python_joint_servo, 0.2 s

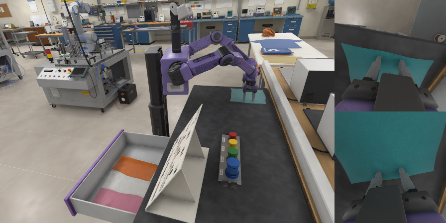R joints 112 -13 32 62 -13 -65 -19, 563 18 817, 0 0 -100, 98 -19 0, 50. L joints 117 12 21 73 -16 -60 116, 601 219 817, 0 0 -100, 98 -18 0, 50. Torso joints 698. Base. Camera 173 -1338 1502, -14 86 -50, 99 12 -7
right.servo_j([1.953, -0.223, 0.553, 1.083, -0.219, -1.136, -0.336])
right.gripper.move(0.050)
left.servo_j([2.042, 0.215, 0.362, 1.271, -0.279, -1.040, 2.024])
left.gripper.move(0.050)
torso.move(0.698)
base.move(0.000, 0.000, 0.000)

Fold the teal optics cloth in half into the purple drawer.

right.servo_j([1.936, -0.228, 0.547, 1.072, -0.224, -1.126, -0.340])
left.servo_j([2.028, 0.213, 0.360, 1.265, -0.283, -1.027, 2.018])
